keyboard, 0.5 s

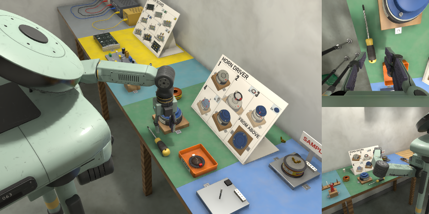R 17 820 903, 0 100 2, 95 -1 30, 50. Base. Camera 924, 0 62 79, 100 0 0

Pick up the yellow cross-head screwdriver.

> a4 f36 s22 q8
